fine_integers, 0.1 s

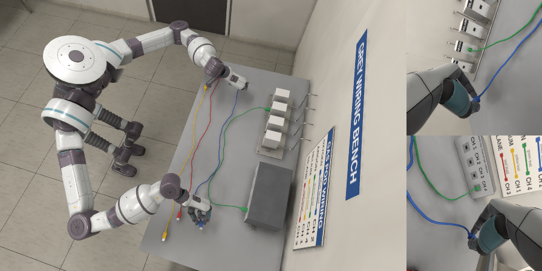R 839 -441 70, 19 -57 -80, 96 28 2, 4, tips 21 40 153, 24 72 155, 9 55 80. L 845 356 76, 19 56 -80, -96 29 -3, 1, tips 21 -44 153, 24 -76 154, 9 -54 83. Base. Camera 927 -596 1321, -15 41 -90, 96 29 -2
83850,-44090,6975,15473,20531,-4860,363,2137,3963,15272,2421,7233,15492,898,5498,7988,84480,35573,7616,-15487,20557,4747,70,2101,-4392,15265,2371,-7575,15435,902,-5428,8259,0,0,0

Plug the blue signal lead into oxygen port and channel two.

84978,-41399,7942,13627,21573,-4239,0,2336,5113,15023,2621,6083,15143,895,5480,7981,85550,35182,8954,-13686,21662,4010,53,2246,-5668,14888,2564,-6378,15090,900,-5412,8000,-10,2,0
